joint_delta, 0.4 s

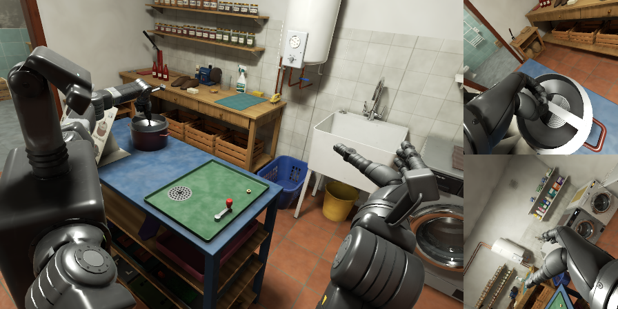R joints 52 68 -5 103 -81 43 -96, 488 -332 1399, 35 92 15, 93 -36 1, 96, tips 15 -12 123, 21 106 124, 4 106 125, -13 107 122, -28 104 102. L joints 113 79 -116 44 67 -62 66, 372 844 1028, 16 2 -99, 2 -100 -2, 13, tips 16 -32 124, 25 -59 125, 6 -61 124, -11 -43 56, -22 -41 51. Torso joints 314. Base. Camera 79 -562 1591, 45 75 -48, 88 -47 8

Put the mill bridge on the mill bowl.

R507498494500496501504500 L465493497485527523503487t503474489i497512495m500514494r500500500l501501501 B500500500
